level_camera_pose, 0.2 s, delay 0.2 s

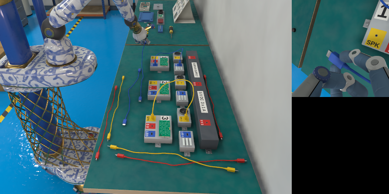R -14 648 1437, 30 77 56, -21 62 -75, 20, tips 0 28 101, 12 1 145, -15 -1 145. Base. Camera 780, -1 61 80, 100 2 0
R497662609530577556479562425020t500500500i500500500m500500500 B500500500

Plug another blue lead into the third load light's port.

R502648587544574551504555416006i483498491m518499491
